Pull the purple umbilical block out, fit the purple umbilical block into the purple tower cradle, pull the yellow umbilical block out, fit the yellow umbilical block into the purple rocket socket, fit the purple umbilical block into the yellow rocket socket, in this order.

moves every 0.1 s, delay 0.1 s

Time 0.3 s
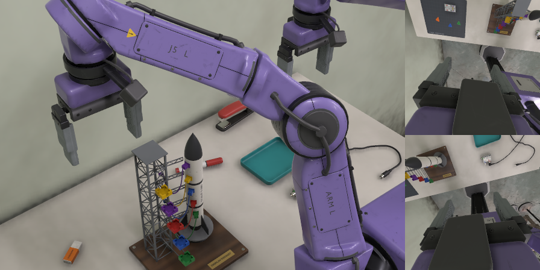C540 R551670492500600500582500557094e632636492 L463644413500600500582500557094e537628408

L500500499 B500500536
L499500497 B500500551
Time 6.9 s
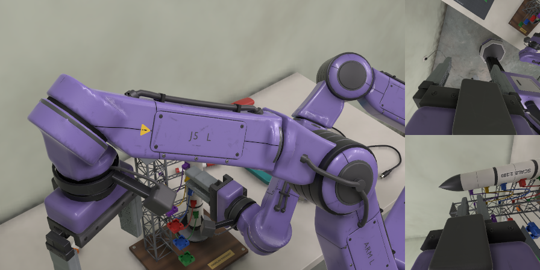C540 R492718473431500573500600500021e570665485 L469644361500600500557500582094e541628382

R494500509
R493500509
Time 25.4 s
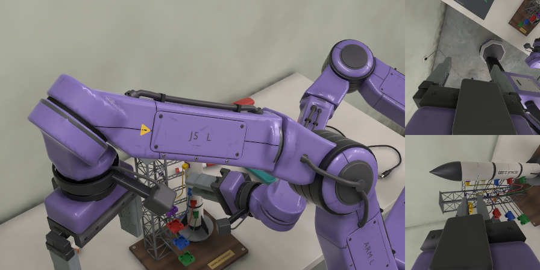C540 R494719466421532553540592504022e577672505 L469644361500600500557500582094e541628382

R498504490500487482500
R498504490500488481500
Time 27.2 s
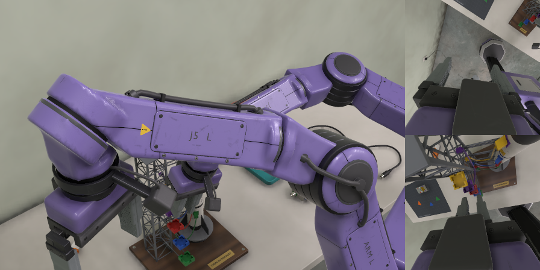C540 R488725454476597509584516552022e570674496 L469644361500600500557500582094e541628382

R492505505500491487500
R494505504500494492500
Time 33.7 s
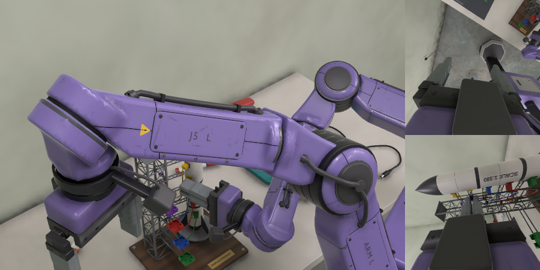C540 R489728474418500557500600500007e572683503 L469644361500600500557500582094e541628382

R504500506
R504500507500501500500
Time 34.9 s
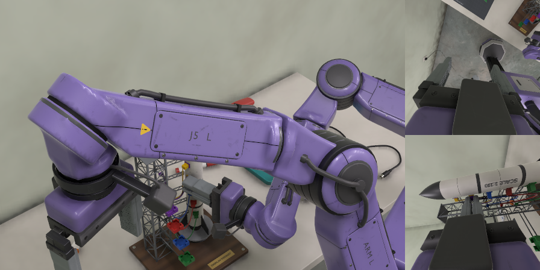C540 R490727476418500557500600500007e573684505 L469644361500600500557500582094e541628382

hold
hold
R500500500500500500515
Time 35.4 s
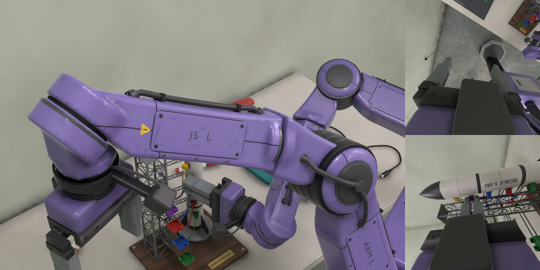C540 R490727476418500557500600500022e573684505 L469644361500600500557500582094e541628382

R501500501
R501500501
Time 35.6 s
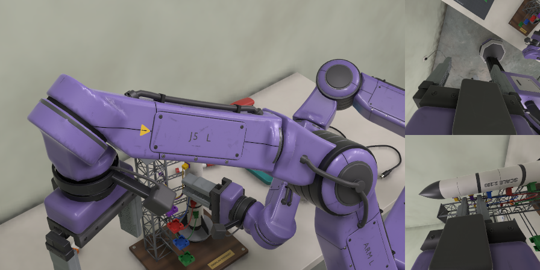C540 R490728476418500557500600500022e573684505 L469644361500600500557500582094e541628382

hold
hold
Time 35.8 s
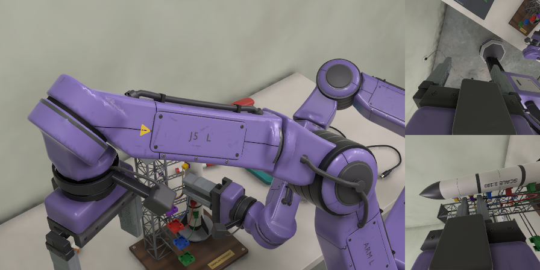C540 R490728476418500557500600500022e573684505 L469644361500600500557500582094e541628382

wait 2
R504499497
R509498493
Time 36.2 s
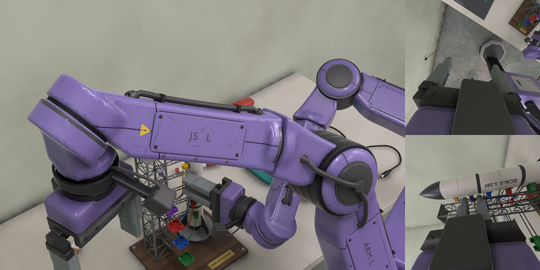C540 R490727476418500557500600500022e573683505 L469644361500600500557500582094e541628382

R519496486
R528495480
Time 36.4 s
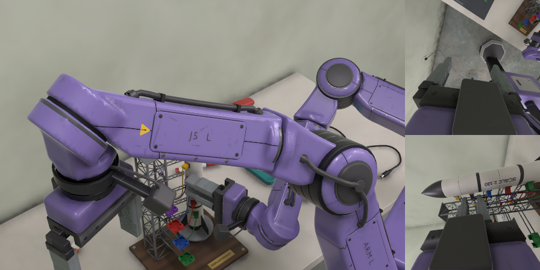C540 R493727474418500557500600500022e573681504 L469644361500600500557500582094e541628382

R532493477
R530494478
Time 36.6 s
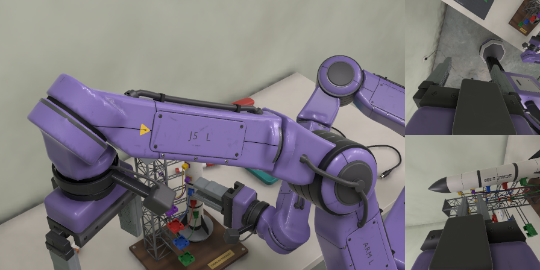C540 R499726469418500557500600500022e572677501 L469644361500600500557500582094e541628382

R521496485
R512498491
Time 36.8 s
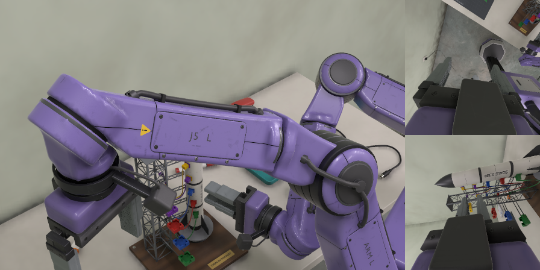C540 R504725466418500557500600500022e571674498 L469644361500600500557500582094e541628382

R505499497
R502499499
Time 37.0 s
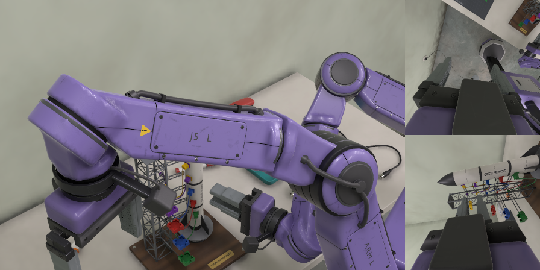C540 R505725465418500557500600500022e571673497 L469644361500600500557500582094e541628382

hold
hold
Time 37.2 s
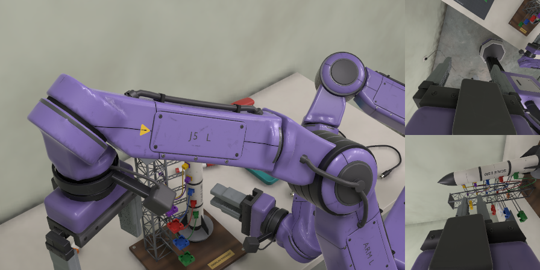C540 R505725465418500557500600500022e571673497 L469644361500600500557500582094e541628382

hold
hold
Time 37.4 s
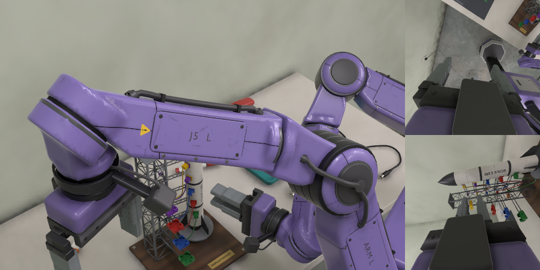C540 R505725465418500557500600500022e571673496 L469644361500600500557500582094e541628382

hold
hold
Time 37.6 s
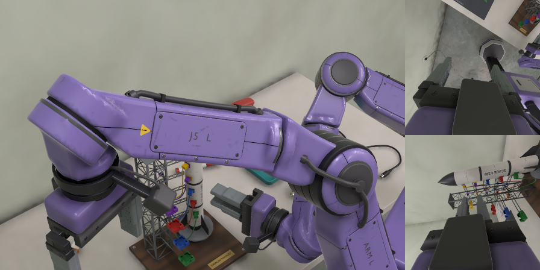C540 R505725465418500557500600500022e571673496 L469644361500600500557500582094e541628382

hold
hold
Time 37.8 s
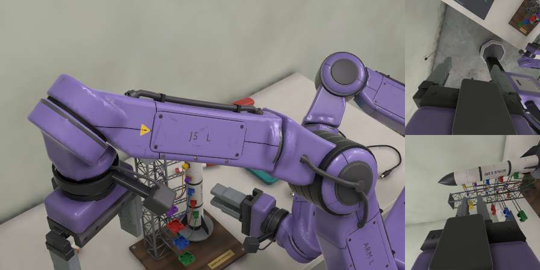C540 R505725465418500557500600500022e571673496 L469644361500600500557500582094e541628382

done
